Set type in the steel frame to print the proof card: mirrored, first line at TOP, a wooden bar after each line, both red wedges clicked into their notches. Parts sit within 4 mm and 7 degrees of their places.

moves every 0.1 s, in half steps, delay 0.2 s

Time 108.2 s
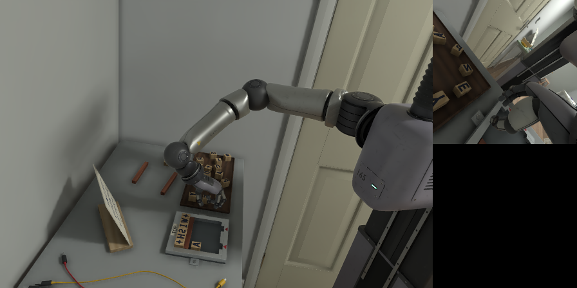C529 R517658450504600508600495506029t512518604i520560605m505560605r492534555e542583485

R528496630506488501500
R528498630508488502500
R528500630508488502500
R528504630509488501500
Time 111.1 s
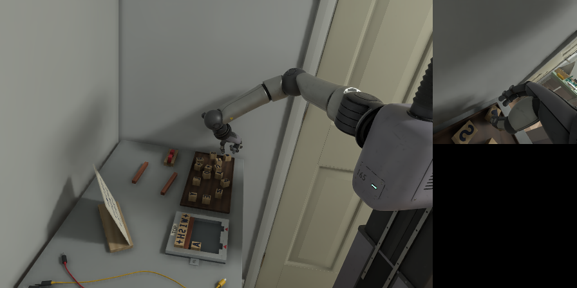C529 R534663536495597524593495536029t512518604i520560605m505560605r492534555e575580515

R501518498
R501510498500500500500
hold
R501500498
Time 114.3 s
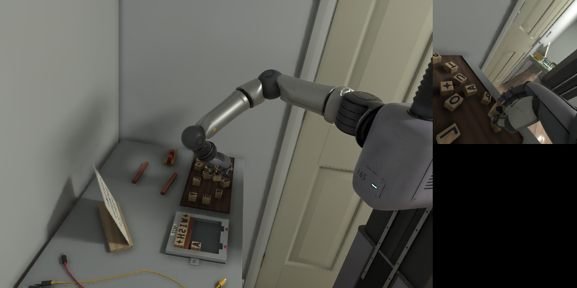C529 R523656480501597525598495517020t512521604i520554605m505554606r492536547e552580499

R477506373499514502500
R477508373497514501500
R476508375497514501500
R476510375500514500500
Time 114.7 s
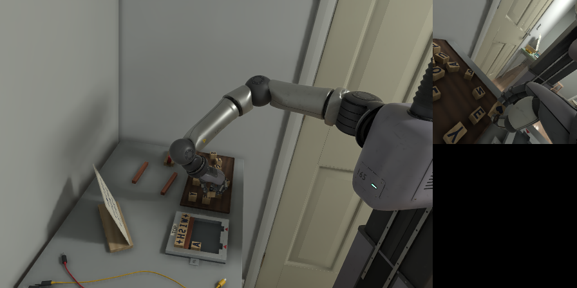C529 R518657458503597525599495509020t512521604i520554605m505554606r492536547e542582485

R478510376500514500500
R481512387500512500500
R483510402499512502500
R486506425499512502500
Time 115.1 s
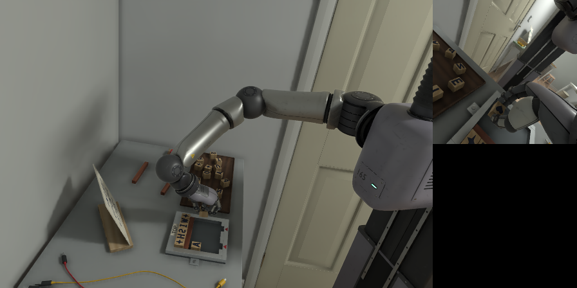C529 R514658437505597524600495501020t512521604i520554605m505554606r492536547e536586468

R492504447499510502500
R496502467500508500500
R498500483
R501500491
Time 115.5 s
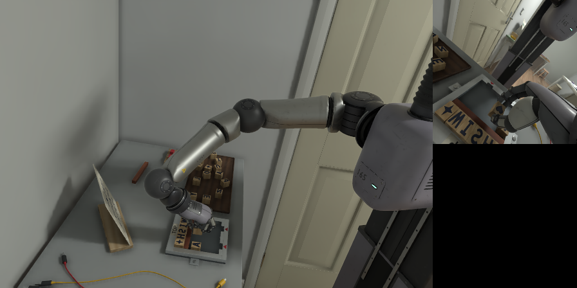C529 R511660423507597524600495494020t512521604i520554605m505554606r492536547e534589455

hold
R502498497499500502500
R501498498
hold
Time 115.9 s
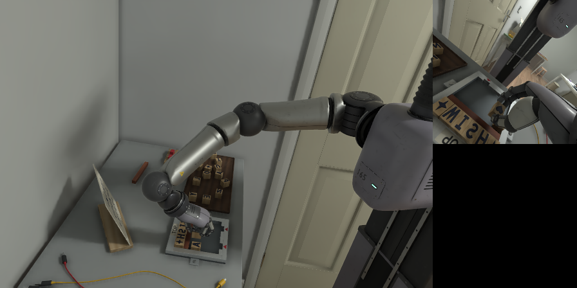C529 R510660420507597524599494492020t512521604i520554605m505554606r492536547e534590453

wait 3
R503498499
R504498500
hold
hold
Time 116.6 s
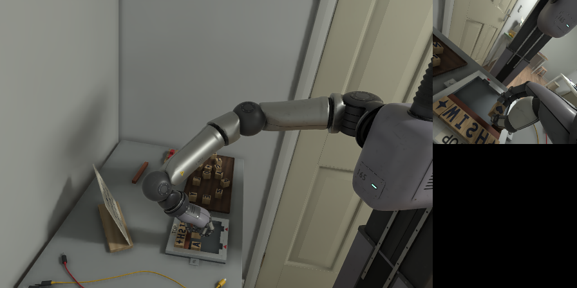C529 R510660420507597523600495492020t512521604i520554605m505554606r492536547e534590453

hold
R504502500500498500500
R506508501502494501500
R506518501
R505526499
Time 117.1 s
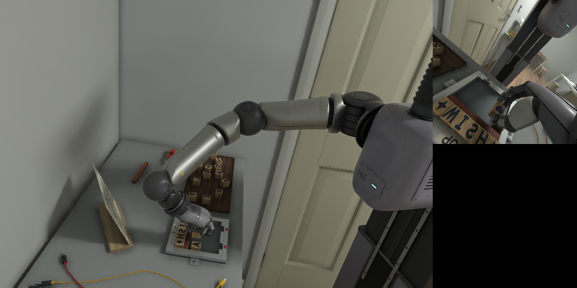C529 R511660420507597523600495492020t512521604i520554605m505554606r492536547e534590453

R504528498
R501524494
R501516491500500500500
R502510489t500507499i499497500m500497499
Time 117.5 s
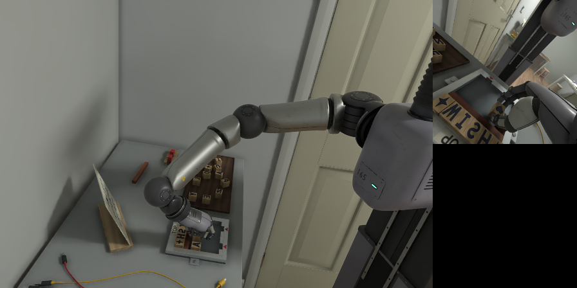C529 R511664421506597524600495494020t512521604i520554605m505554606r492536547e535592452

Rt500502500i500499500m500499500
Rt500499500i500501500m500501500
Rt500497500i500502500m500502500
R501498498t500496500i500503500m500503500
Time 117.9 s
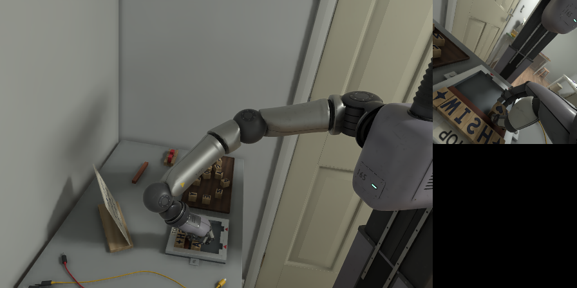C529 R511667419506597524600495494020t513521604i520555606m505554606r492536547e535594449

R501494498
R501488498t499496500
R500482500t499496500
R502476501500498500500t500499500i500502499m500503499r500499503
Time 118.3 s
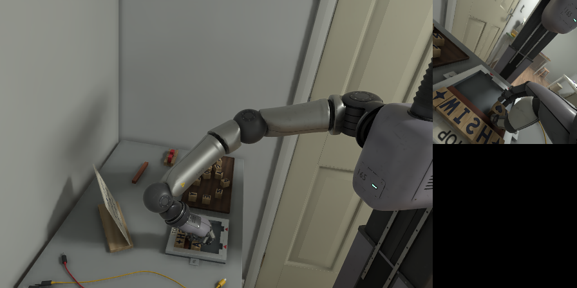C529 R511667419506597524600495494024t513520604i520557606m505557606r492536547e535594449

R502472504498492499500t500501500r500498505
R507474509497484501500r500498506e495488520
R509478519496474500500r500499505
R511484532494464499500
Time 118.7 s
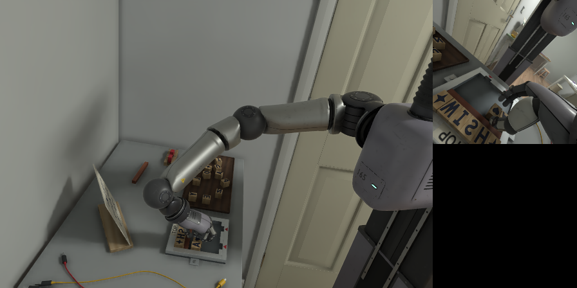C529 R511663420506597524600495496030t513517604i521559605m505560605r492535550e534591451

R516486549494458499500r500500502
R517488561494454499500m500499500
R521488570492454498500
R523490576492454498500
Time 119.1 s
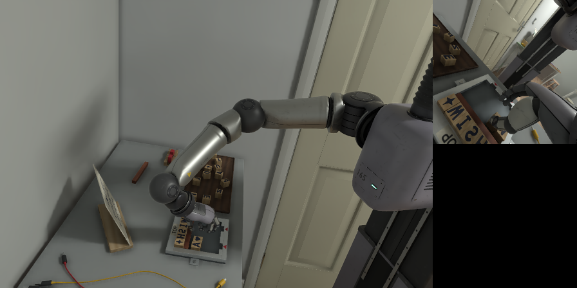C529 R512661423503598522599495511030t513518604i521560605m505561605r492534554e534589457

R523490576493454496500
R523492576493454496500
R523494576493454496500
R522496578494454494500
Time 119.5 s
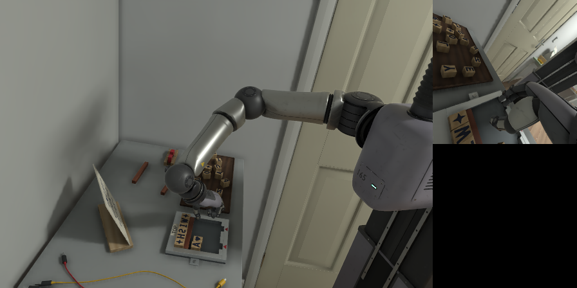C529 R516659437498599517591495541029t513518604i521560605m505560605r492534555e536584469

R522498578496454495500
R520500577496454495500
R521504575496454495500
R521506575495454493500e540498565
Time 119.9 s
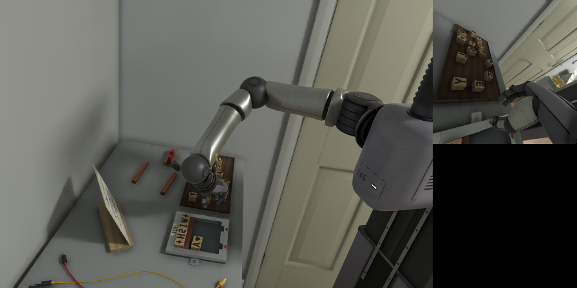C529 R519658450496599512576495565029t513518604i521560605m505560605r492534555e540581481

R521508575495454493500e545498566
R521510575497454494500
R518510568497454494500
R517508558497456494500
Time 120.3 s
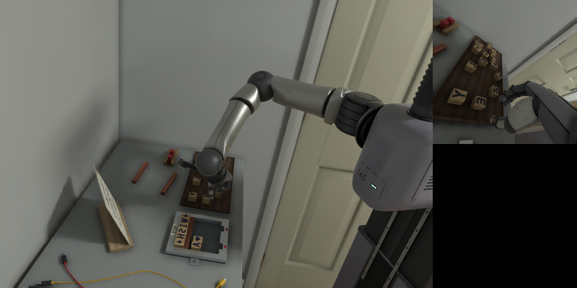C529 R522659463497600508555495583029t513518604i521560605m505560605r492534555e546579492

R512506542500460493500
R510504531499466495500
R506502517500476496500
R504500509499484497500
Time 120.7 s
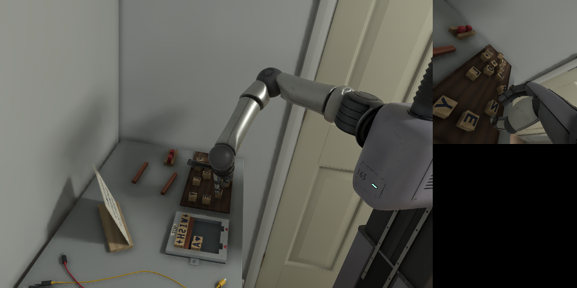C529 R525661474499600505531495595029t513518604i521560605m505560605r492534555e553578500

hold
hold
hold
hold
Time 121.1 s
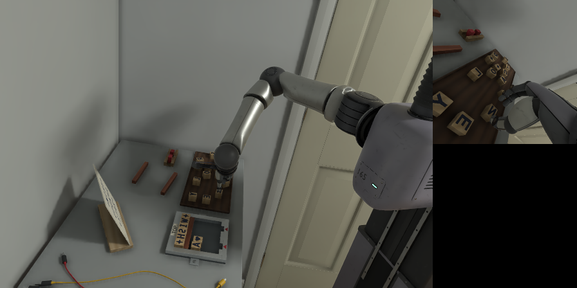C529 R526662477501600505519495598029t513518604i521560605m505560605r492534555e556578502

R500508500502496501500
R501516498502494501500
R501524498
R501524498500496500500
R501522498
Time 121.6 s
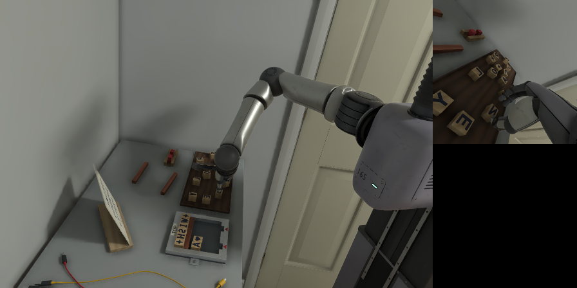C529 R526662477501600505518495598029t513518604i521560605m505560605r492534555e555578502

R501518498
R501512498
hold
hold
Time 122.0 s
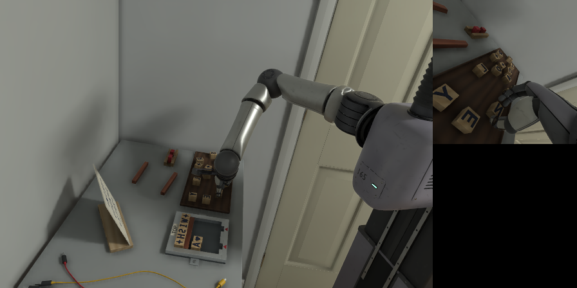C529 R526667477501600505516495599029t513518604i521560605m505560605r492534555e554580501

Rt500504500i499497500m500496500
Rt500505500
Ri500496500m500495500
Rt500504500i500497500m500495500
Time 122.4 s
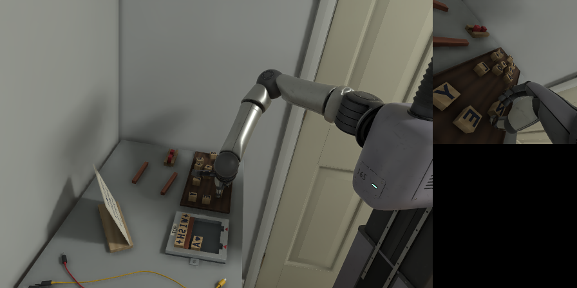C529 R526668477501600505516495599029t513518604i521560605m505560605r492534555e554580500

Rt500499500i500496500m501500500
Rt500503499i499500500m500499499
Rt501508498i499499500m500497499r500500498
Rt501510498m499496499
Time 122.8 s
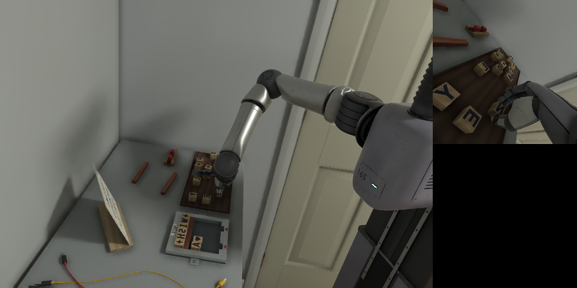C529 R526668477501600505516495599022t513521605i520556605m505556606r492534555e554580500

R501498498i500497499r500500497
R501492498i500496499m500495498
R501484498r500500498
R501470498t500508498r500500498
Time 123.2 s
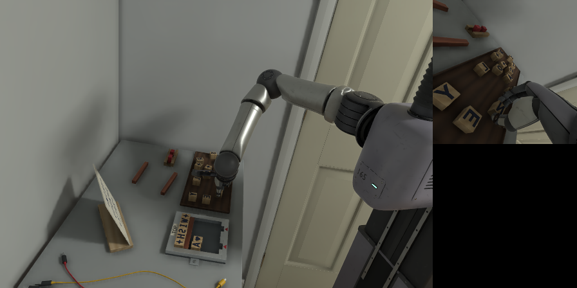C529 R526668477501600505516495599021t513523604i519557605m505556605r492534553e554580500

R501458498500498500500r500500498
R500456496500492500500
R500460493500484500500r500500498
R497472482500472500500
